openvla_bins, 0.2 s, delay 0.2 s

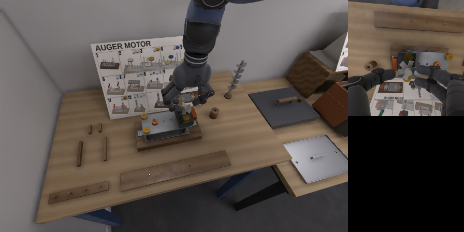R 41 -37 568, -7 60 80, -97 14 -20, 42, tips 0 -34 160, 15 32 160, -15 30 160. Base. Camera 588, 4 -60 -80

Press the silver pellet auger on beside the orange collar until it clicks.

165 109 141 149 123 135 78 128 129 127 128 128 128 128 128 128 128 128 128
